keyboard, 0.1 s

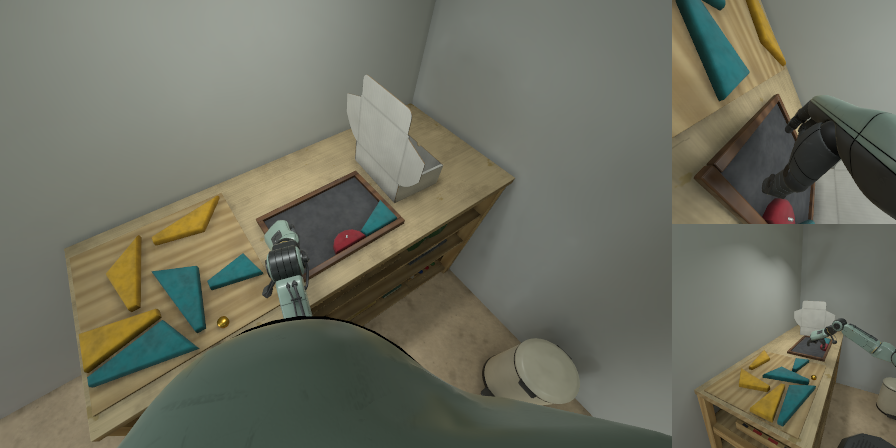R -128 765 458, 32 87 36, -66 -7 75, 61, tips 20 2 149, 19 110 150, 8 52 89, -13 48 80. Base. Camera 857, 0 82 58, 100 0 0

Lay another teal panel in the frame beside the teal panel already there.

> a20 s15 e1
